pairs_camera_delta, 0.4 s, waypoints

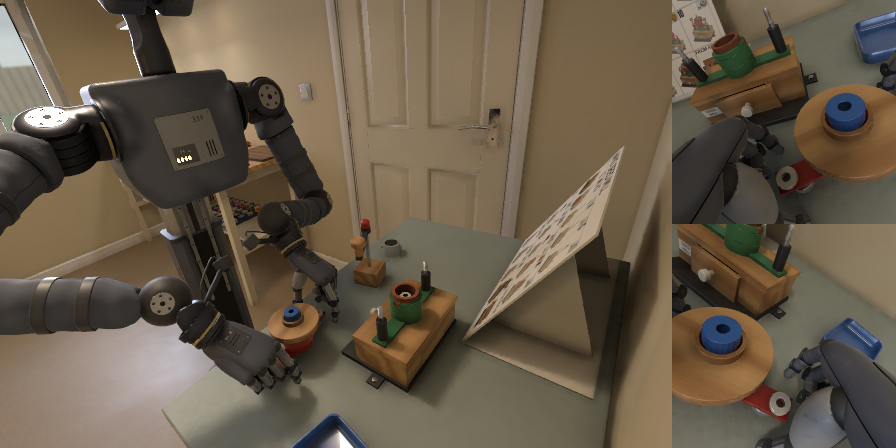R -105 257 566, 25 75 61, 89 6 -45, 48, tips 15 4 124, 15 89 125, 6 44 73, -10 41 63, -22 39 57. L -41 187 685, 3 98 21, -89 -6 45, 47, tips 15 -5 124, 15 -89 125, 6 -44 73, -10 -40 64, -21 -40 58. Camera 483, -13 -89 -43

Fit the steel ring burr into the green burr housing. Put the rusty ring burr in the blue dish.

R: position x=+0 y=+0 z=+0 grip=-1 thumb thumb_x=+0 thumb_y=+0 thumb_z=+0 index index_x=+0 index_y=+0 index_z=+0 middle middle_x=+1 middle_y=+0 middle_z=+1 ring ring_x=+0 ring_y=+1 ring_z=+3 little little_x=+1 little_y=+0 little_z=+2 | L: position x=-1 y=-6 z=-3 grip=+1 thumb thumb_x=+0 thumb_y=-1 thumb_z=+0 index index_x=+0 index_y=+0 index_z=+0 middle middle_x=+0 middle_y=+0 middle_z=+1 ring ring_x=+0 ring_y=+0 ring_z=+2 little little_x=+0 little_y=+0 little_z=+1
